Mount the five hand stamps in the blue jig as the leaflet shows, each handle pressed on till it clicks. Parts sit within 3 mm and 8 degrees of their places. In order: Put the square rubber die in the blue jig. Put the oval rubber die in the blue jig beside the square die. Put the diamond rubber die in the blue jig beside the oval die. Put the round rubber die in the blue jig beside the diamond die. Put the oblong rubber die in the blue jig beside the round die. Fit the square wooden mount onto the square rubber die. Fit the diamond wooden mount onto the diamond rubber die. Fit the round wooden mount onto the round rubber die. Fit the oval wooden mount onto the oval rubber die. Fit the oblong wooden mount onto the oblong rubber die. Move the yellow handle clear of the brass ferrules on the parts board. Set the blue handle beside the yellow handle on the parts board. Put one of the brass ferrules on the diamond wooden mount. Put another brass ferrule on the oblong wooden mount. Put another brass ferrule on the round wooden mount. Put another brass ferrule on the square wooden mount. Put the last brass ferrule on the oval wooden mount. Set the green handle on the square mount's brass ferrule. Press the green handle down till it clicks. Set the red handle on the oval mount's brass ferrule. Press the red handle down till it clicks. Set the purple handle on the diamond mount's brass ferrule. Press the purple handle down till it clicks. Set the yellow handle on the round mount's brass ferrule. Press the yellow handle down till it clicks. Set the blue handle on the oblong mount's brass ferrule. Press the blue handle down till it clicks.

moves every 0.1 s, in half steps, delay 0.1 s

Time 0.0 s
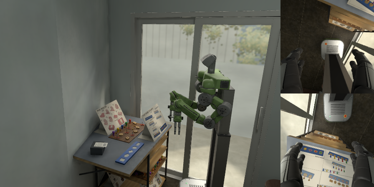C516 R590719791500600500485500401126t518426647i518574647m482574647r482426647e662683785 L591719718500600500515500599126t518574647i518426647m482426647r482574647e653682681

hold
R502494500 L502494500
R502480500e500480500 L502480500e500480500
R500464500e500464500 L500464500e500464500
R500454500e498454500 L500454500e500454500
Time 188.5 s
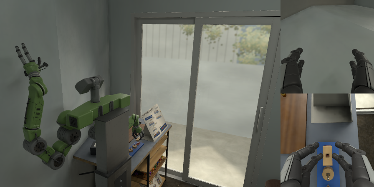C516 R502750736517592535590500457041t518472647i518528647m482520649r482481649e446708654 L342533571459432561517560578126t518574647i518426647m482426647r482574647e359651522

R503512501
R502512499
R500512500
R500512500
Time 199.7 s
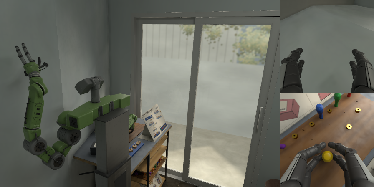C516 R473760788479583552593500537004t518490646i518510646m482515648r482485648e457711685 L342533571459432561517560578126t518574647i518426647m482426647r482574647e359651522

Rt500495501r500497500
Rt500494501i500503500
Rt500494500m500502499r500498499
Rt500494500i500503499m500502499r500498499
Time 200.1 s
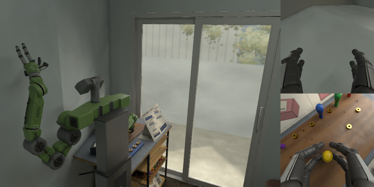C516 R473760788479583552593500537013t518484646i518513646m482518648r482482648e457711685 L342533571459432561517560578126t518574647i518426647m482426647r482574647e359651522

Rt500494500m500502499r500498499
Rt500494501i500503500m500502500r500498500
Ri500504500m500503499r500498499
Ri500504500r500498499
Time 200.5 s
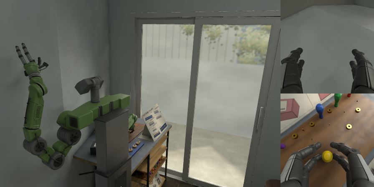C516 R473760788479583552593500537023t518477646i518516646m482520647r482480647e457711685 L342533571459432561517560578126t518574647i518426647m482426647r482574647e359651522

Rt500501500i500508501m500504500r500496500
Rt500499500i500508501m500505500r500495500
hold
Rt500499500
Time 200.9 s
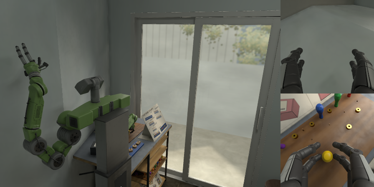C516 R473760788479583552593500537032t518475647i518523646m482524646r482476647e457711685 L342533571459432561517560578126t518574647i518426647m482426647r482574647e359651522

hold
hold
R502472499
R502444499
R499422503
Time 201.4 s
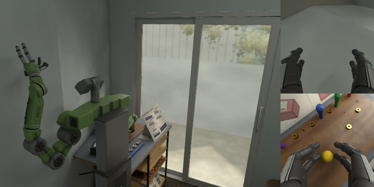C516 R473758788479583552593500537036t518474647i518526647m482526646r482474647e457711685 L342533571459432561517560578126t518574647i518426647m482426647r482574647e359651522

R496420508500502500500
R483436528497504499500
R469462551492508498500
R460492574488510496500
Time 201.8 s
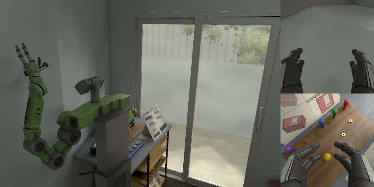C516 R472743791480583552594500535036t518474647i518526647m482526646r482474647e457704688 L342533571459432561517560578126t518574647i518426647m482426647r482574647e359651522

R453512588487512494500
R447522597487514494500
R445524598488516496500
R452520584489514498500
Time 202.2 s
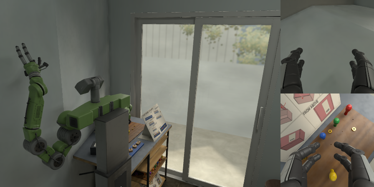C516 R462744809487589544596500527036t518474647i518526647m482526646r482474647e455696706 L342533571459432561517560578126t518574647i518426647m482426647r482574647e359651522

R463514565491510497500
R480506535
R492500510
hold
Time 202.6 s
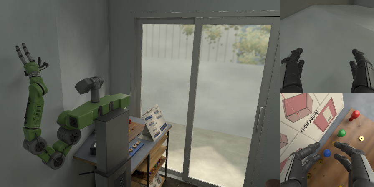C516 R454748823492592538598500520036t518474647i518526647m482526646r482474647e451685723 L342533572459432561517560578126t518574647i518426647m482426647r482574647e359651522

hold
R502514499
R503530501
R502540499
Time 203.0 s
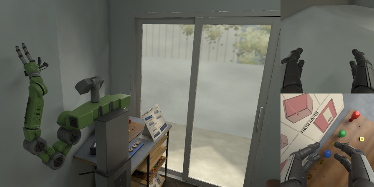C516 R454749823492592538598500520036t518474647i518526647m482526646r482474647e451685723 L342533571459432561517560578126t518574647i518426647m482426647r482574647e359651522

R502540499
R501538497
R501530497502502499500
R501518497
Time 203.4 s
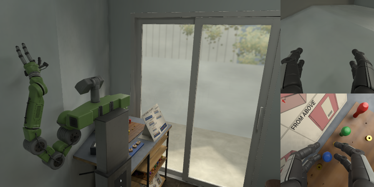C516 R454758823492592538598500520036t518474647i518526647m482526646r482474647e451688723 L342533572459432561517560578126t518574647i518426647m482426647r482574647e359651522

hold
Re500520500
Re501518497
hold
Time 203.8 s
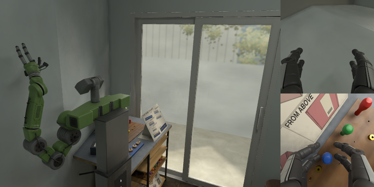C516 R454761823493592539598499520036t518474647i518526647m482526646r482474647e451690723 L342533572459432561517560578126t518574647i518426647m482426647r482574647e359651522

hold
hold
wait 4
Rt500503502i500498501m500498501r500502501
hold
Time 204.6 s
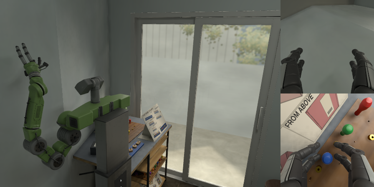C516 R454761823493592539598500519036t518474647i518526647m482526646r482474647e451692723 L342533572459432561517560578126t518574647i518426647m482426647r482574647e359651522

Rm500498501r500502501
Rt500505500i500498501m500498501r500502501
Rt500506500i500498501m500498501r500502501
Rt500506500i500498501m500498501r500502501
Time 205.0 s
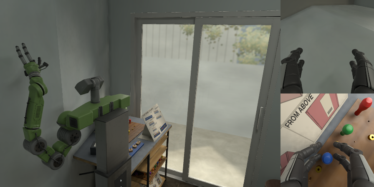C516 R454761823493592539598500519029t518479649i518524648m482524648r482476648e451692723 L342533572459432561517560578126t518574647i518426647m482426647r482574647e359651522

Rt500507499i500497500m500498500r500503500
Rt500507498i500497500m500497500r500504500
Rt500507498i500496500m500497500r500504500
Rt500505499r500504500
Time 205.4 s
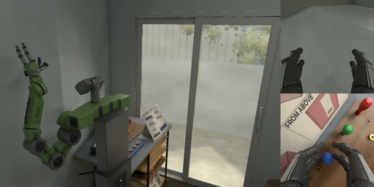C516 R454761823493592539598500519017t518488647i518521648m482521648r482479649e451692723 L342533572459432561517560578126t518574647i518426647m482426647r482574647e359651522

Ri500496500m500497501r500504500
Ri500496499m500497500r500504499
Ri500496499m500496500r500505499
Ri500496499m500495499r500505499
Ri500496500m500495499
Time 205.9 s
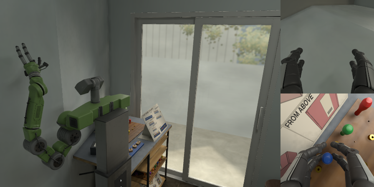C516 R454761823493592539598500519008t518492647i518516648m482518649r482485648e451692723 L342533572459432561517560578126t518574647i518426647m482426647r482574647e359651522

Ri500496500m500495499r500504499
Ri500496500m500495499r500504499
Ri500495499
hold
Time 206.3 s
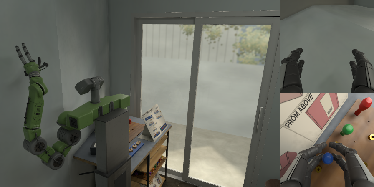C516 R454761823493592539598500519004t518492647i518511648m482515648r482486648e451692723 L342533572459432561517560578126t518574647i518426647m482426647r482574647e359651522

Ri500498499r500505499
hold
R502494496
R501470494500498500500
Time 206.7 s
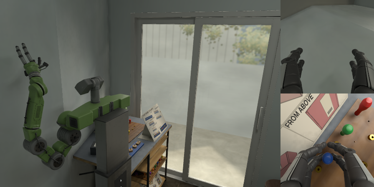C516 R454761823493592539598500519000t518492647i518508647m482515648r482486648e451692723 L342533572459432561517560578126t518574647i518426647m482426647r482574647e359651522

R502446492500494500500
R504442473501476502500
R508458450500456500500
R512482437500444500500e522524464
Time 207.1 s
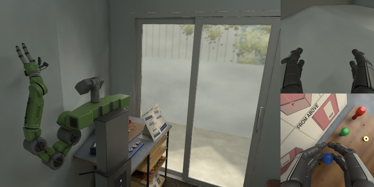C516 R454752821490592538596500527000t518492647i518508647m482515648r482487648e452691720 L342533572459432561517560578126t518574647i518426647m482426647r482574647e360651522

R512500435498442501500e524524470
R512512435498440501500e522520476
R510512436498440501500e522514479
R510514436498440501500e518512481
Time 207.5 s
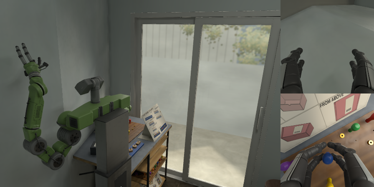C516 R456751808475592531578499563000t518492647i518508647m482515648r482487648e456696712 L342533571459432561517560578126t518574647i518426647m482426647r482574647e359651522

R512512435498440501500
R513512432498438501500
R513512432498440501500
R512512435498442501500
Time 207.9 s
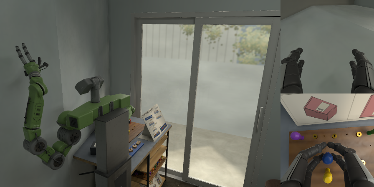C516 R458754794465592518543499590000t518492647i518508647m482515648r482487648e459699708 L342533572459432561517560578126t518574647i518426647m482426647r482574647e359651522

R512512437498444501500
R511510447498454501500
R508508461498466501500
R505502478500480500500
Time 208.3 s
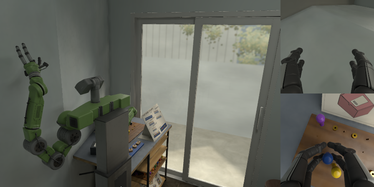C516 R460757781460592503506499600000t518492647i518508647m482515648r482487648e461700705 L342533571459432561517560578126t518574647i518426647m482426647r482574647e359651522

hold
R501500497
R500500500497500499500
hold
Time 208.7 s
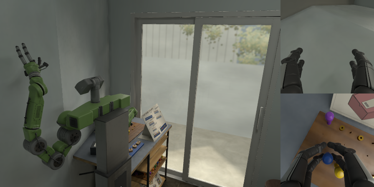C516 R461757778460592500498499600000t518492647i518508647m482515648r482487648e461700705 L342533571459432561517560578126t518574647i518426647m482426647r482574647e359651522

hold
R501512497
R501524497
R501518497
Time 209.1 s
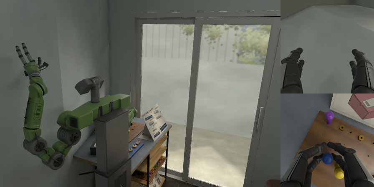C516 R461758778460592499498500600000t518492647i518508647m482515648r482487648e461700706 L342533571459432561517560578126t518574647i518426647m482426647r482574647e359651522

hold
R502500499
hold
Rt500497499i500503500m500503500r500498500
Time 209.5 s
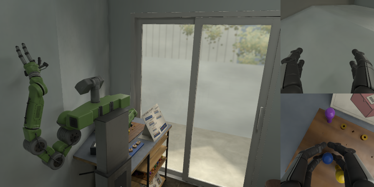C516 R461761778460592499498500600000t518492647i518508647m482515648r482487648e461701706 L342533571459432561517560578126t518574647i518426647m482426647r482574647e359651522

hold
Rt500497499r500497500
Rt500496500i500503500m500503500
Rt500495500r500497500
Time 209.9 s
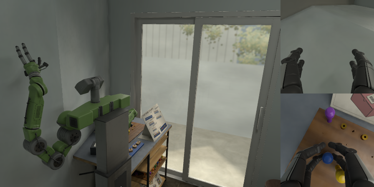C516 R461761778460592499498500600006t518489646i518511647m482517648r482485648e461701706 L342533571459432561517560578126t518574647i518426647m482426647r482574647e359651522

Rt500495500i500503499m500502499
Rt500494500m500502499r500497499
Rt500494501i500503500m500502500
Rt500493501i500503500m500502499r500498499
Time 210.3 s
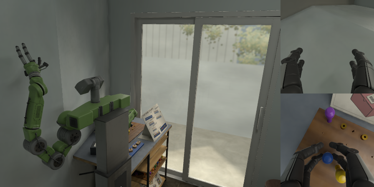C516 R461761778460592499498500600014t518483646i518513646m482519648r482482648e461701706 L342533571459432561517560578126t518574647i518426647m482426647r482574647e359651522

Rt500493500i500504500m500502499r500498499
Rt500495500m500502499r500498499
Rt500498500i500504500m500503499r500498499
Ri500504501m500503500r500497500
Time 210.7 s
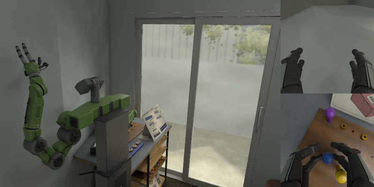C516 R461761778460592499498500600027t518474646i518517646m482521647r482480647e461701706 L342533571459432561517560578126t518574647i518426647m482426647r482574647e359651522

Ri500508501m500504500r500495500
hold
hold
hold
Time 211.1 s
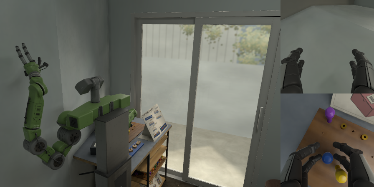C516 R461761778460592499498500600034t518474646i518524647m482525647r482476647e461701706 L342533571459432561517560578126t518574647i518426647m482426647r482574647e359651522

hold
R499460498
R499420498
R502404499
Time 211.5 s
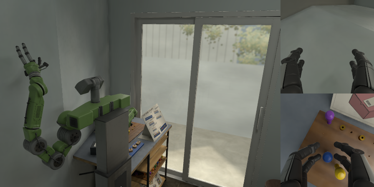C516 R461755778461592499498500600035t518474646i518526647m482526647r482474647e461700705 L342533572459432561517560578126t518574647i518426647m482426647r482574647e359651522

R502412496
R501442497
hold
hold
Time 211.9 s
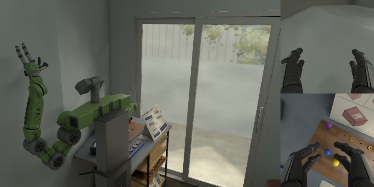C516 R461741778461592499498500600035t518474646i518526647m482526647r482474646e461690705 L342533571459432561517560578126t518574647i518426647m482426647r482574647e359651522

hold
hold
R501498497i500501500r500499500
Rt500493502i500507502m500507502r500493502
Rt500478505i500522504m500522504r500477504
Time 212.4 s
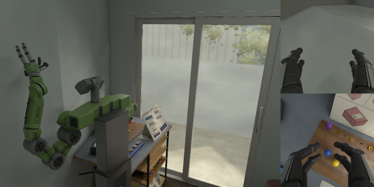C516 R461741778460592499498500600036t518474646i518526647m482526647r482474647e461690706 L342533572459432561517560578126t518574647i518426647m482426647r482574647e359651522

Rt500464503i500537502m500538502r500462502
Rt500460498i500539498m500539498r500461498
Rt500474496i500528496m500527496r500473496
Rt500487496
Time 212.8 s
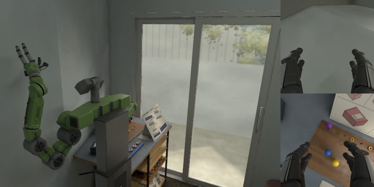C516 R461741778460592499498500600106t518438650i518560650m482561650r482439650e461690706 L342533571459432561517560578126t518574647i518426647m482426647r482574647e359651522

Ri500505498
Rt500499499
R501500502501502502500t500506500i500498500m500498500r500502500
R506502513501514502500t500513500i500492500m500492500r500508500
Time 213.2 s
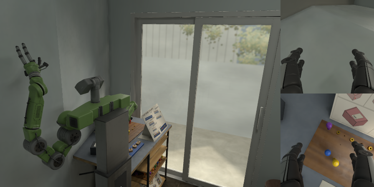C516 R461741778460592499498500600126t518426647i518574647m482573647r482427647e461690706 L342533571459432561517560578126t518574647i518426647m482426647r482574647e359651522

R512506526501530504500t500512500i500488500m500489500r500511500
R519510540502544506500t500509499i500489499m500490499r500510499
R523514550502556506500t500506499i500490499m500490499r500510499
R526516555504562507500t500504500i500489500m500490500r500511500
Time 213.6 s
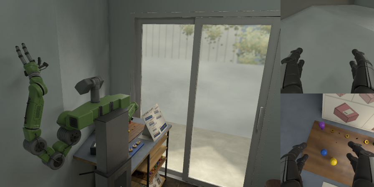C516 R463742783458591507517500599106t518440647i518562647m482562647r482438647e463691707 L342533571459432561517560578126t518574647i518426647m482426647r482574647e359651522

R529516555506562506500t500504500i500488500m500488500r500512500
R529516555506562506500t500505500i500488499m500488500r500512500
R528514553506562506500t500507500i500488495m500489496r500511496
R530516552508564504500t500508500i500488489m500488490r500512490
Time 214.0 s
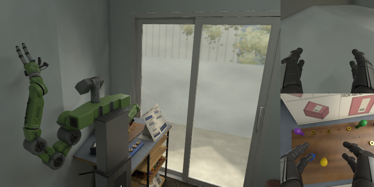C516 R468746796461588526558501582086t518446646i518548646m482549647r482451647e465694707 L342533571459432561517560578126t518574647i518426647m482426647r482574647e359651522

R530516552508564504500t500509500i500487486m500487485r500513485
R530516552509564503500t500509496i500489489m500489488r500511488
R530514552508564502500t500509492i500489494m500490493r500510493
R531518551508562502500t500509489i500491498m500491498r500509498
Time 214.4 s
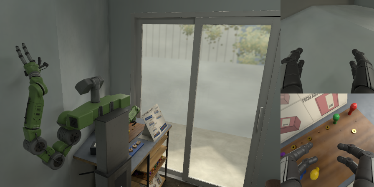C516 R475750808475586545588501548058t518457646i518531633m482532633r482468633e464697708 L342533571459432561517560578126t518574647i518426647m482426647r482574647e359651522

R532522553510558501500t500511488i500494499m500494499r500506499
R528526551509546499500t500510492i500497500m500496500r500504500
R524524544506532498500t500508496
R515514526t500501501m500499500r500501500
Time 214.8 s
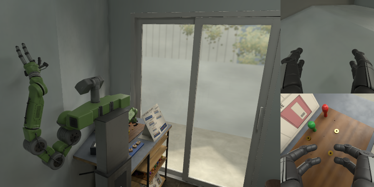C516 R482755819494583555600501510037t518470632i518523630m482524631r482476631e463697712 L342533571459432561517560578126t518574647i518426647m482426647r482574647e359651522

R505504508502506499500t500501499i500496499m500495499r500505499
R501498497t500503499i500499500m500499500r500501500
Ri500498499m500498499r500502499
Rt500504500i500502500m500502500r500498500
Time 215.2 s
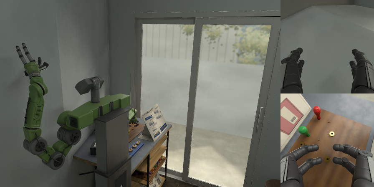C516 R484757823498583556600501502031t518474631i518521630m482521630r482479630e463696714 L342533572459432561517560578126t518574647i518426647m482426647r482574647e359651522

Rt500502500
hold
hold
hold
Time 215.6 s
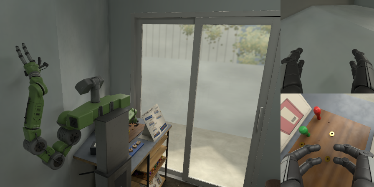C516 R484757823498583556600500502029t518477631i518522630m482522630r482478630e463697714 L342533572459432561517560578126t518574647i518426647m482426647r482574647e359651522

R499516498e499494503
R499536498
R501544497
R502538499
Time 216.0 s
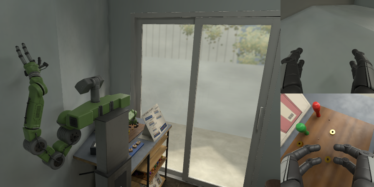C516 R484762823498583556600500502029t518477631i518523630m482522630r482478630e463696715 L342533571459432561517560578126t518574647i518426647m482426647r482574647e359651522

R502522499
R501506497501500497500
hold
R499500498500500500500r500500501
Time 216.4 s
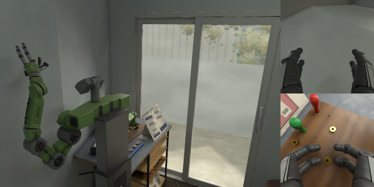C516 R484766823499583556600499502029t518477631i518523630m482522630r482478630e463697716 L342533572459432561517560578126t518574647i518426647m482426647r482574647e359651522

R499500498
Rt500503500i500498501m500498501r500502501
Rt500505500i500496500m500496500r500505500
Ri500495500m500495500
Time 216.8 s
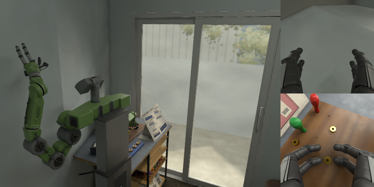C516 R484766823499583556600500502027t518479631i518522631m482522631r482478630e463697716 L342533571459432561517560578126t518574647i518426647m482426647r482574647e359651522

Rt500503500i500495500m500495500r500505500
Rt500502500i500495500m500495500r500505500
Rt500502500i500495500m500495500r500505500
Rt500503500i500495500m500495500r500505500
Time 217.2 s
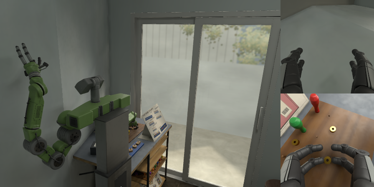C516 R484766823499583556600500502017t518483631i518516631m482517630r482484630e463697716 L342533571459432561517560578126t518574647i518426647m482426647r482574647e359651522

Rt500503500i500495500m500500501r500500501
Rt500504500i500495500m500501500r500499500
Rt500504500i500495500
Rt500504500i500495500
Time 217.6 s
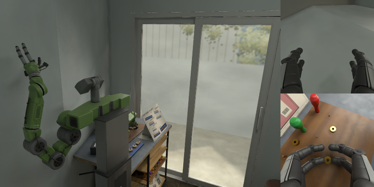C516 R484766823499583556600500502007t518487631i518510631m482517631r482485631e463697716 L342533571459432561517560578126t518574647i518426647m482426647r482574647e359651522

Rt500504500i500495500
Rt500504500i500496500
Rt500504500
Rt500504500
Rt500499499m500499500r500501500
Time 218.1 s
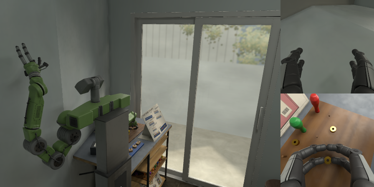C516 R484766823499583556600500502000t518492631i518506631m482517630r482485630e463697716 L342533571459432561517560578126t518574647i518426647m482426647r482574647e359651522

Rt500500498i500496497m500497499r500503499
hold
Rt500502499i500496498
Rt500502499m500497499
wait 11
Rt500501499
Ri500498498
hold
hold
hold
hold
hold
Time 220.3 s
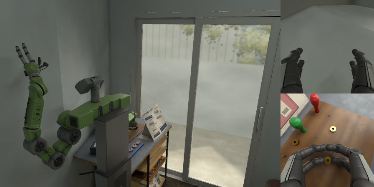C516 R484766823499583556600500502000t518491630i518504630m482516630r482485630e463697716 L342533571459432561517560578126t518574647i518426647m482426647r482574647e359651522

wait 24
R502496499e501498497 L501496497e501496502
R502486499e501488497 L501486497e501486502
R502472499e499478498 L501474497e500474500
R500456500e499470498 L502462496e499462498
R499456498e499468498 L501460494e499460498
